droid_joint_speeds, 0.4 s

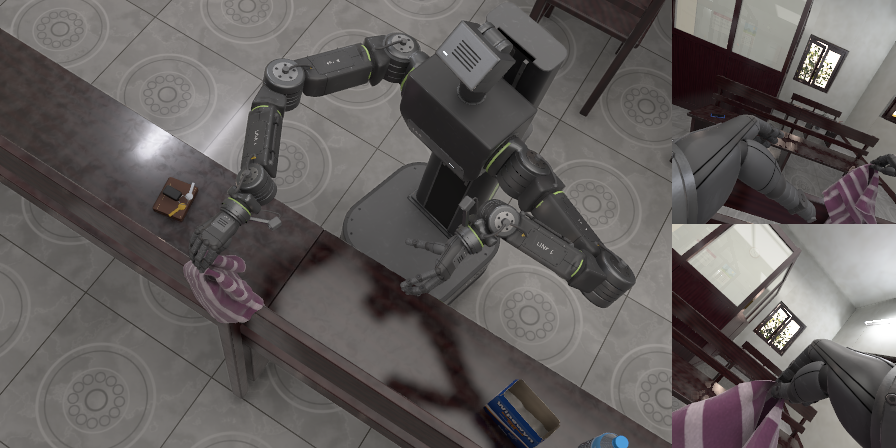R joints 100 23 -87 66 33 -36 62, 775 -70 629, 70 15 -70, 68 15 72, 0, tips 13 34 106, 14 44 106, 4 39 106, -11 38 102, -24 40 92. L joints 120 76 -81 133 64 -67 127, 478 213 700, 61 -67 -43, -76 -64 -8, 81, tips 13 10 103, 18 -89 104, 3 -89 105, -11 -90 102, -24 -88 86. Torso joints 593. Camera 1048 469 2161, -32 -26 -91, -74 67 7

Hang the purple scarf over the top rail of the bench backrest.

[-0.23, -0.38, 0.06, -0.75, -0.23, 0.43, 0.01, 1.00, 0.000, 0.000, 0.000, 0.000, 0.000, 0.000, 0.000, 0.000, 0.000, 0.000, 0.000, 0.000, 0.000, 0.000, 0.000, 0.00, 0.00, 0.00, 0.00, 0.00, 0.00, 0.00, 0.00, 0.000, 0.000, 0.000, 0.000, 0.000, 0.000, 0.000, 0.000, 0.000, 0.000, 0.000, 0.000, 0.000, 0.000, 0.000, 0.000]
